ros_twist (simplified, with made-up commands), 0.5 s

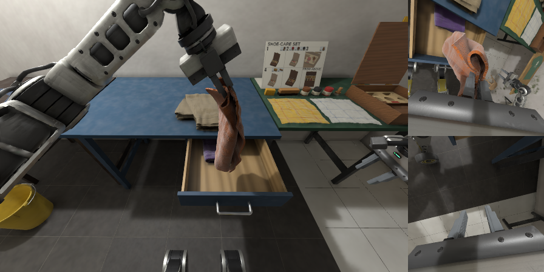R 338 -512 862, 9 0 -100, 100 0 9, 40. L 430 -60 1083, 5 -53 -85, 10 -84 53, 7. Base. Head 0 45. Camera 121 0 1245, 71 0 -71, 0 -100 0

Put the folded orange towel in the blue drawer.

right_twist: {linear: {x: 0.000, y: 0.000, z: 0.000}, angular: {x: 0.00, y: 0.00, z: 0.00}}
right_gripper: {position: 0.040}
left_twist: {linear: {x: -0.018, y: -0.164, z: -0.031}, angular: {x: -0.07, y: -0.01, z: -0.16}}
left_gripper: {position: 0.004}
cmd_vel: {linear: {x: 0.000, y: 0.000}, angular: {z: 0.000}}
head: {pan: 0.00, tilt: 0.00}
